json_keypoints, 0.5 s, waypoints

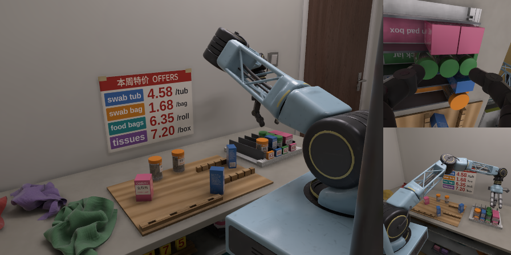R 634 -508 149, -33 3 -94, -94 1 33, 63, tips 0 -44 176, 30 123 158, 0 42 178, -30 124 157. Camera -156 552 499, 76 -58 -28, -62 -79 -4
{"arm": {"points": [673.5, -511.3, 262.4, 672.9, -508.4, 135.5, 594.5, -507.4, 163.1], "thumb": [0.0, -44.2, 175.7], "index": [30.3, 123.4, 158.0], "middle": [0.0, 42.2, 177.7], "ring": [-30.3, 124.4, 157.3]}}

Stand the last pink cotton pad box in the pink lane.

{"arm": {"points": [671.9, -304.8, 278.9, 676.3, -287.1, 153.1, 598.5, -309.9, 175.3], "thumb": [0.0, -45.0, 175.7], "index": [30.3, 124.2, 156.7], "middle": [0.0, 42.5, 177.7], "ring": [-30.3, 124.4, 157.4]}}
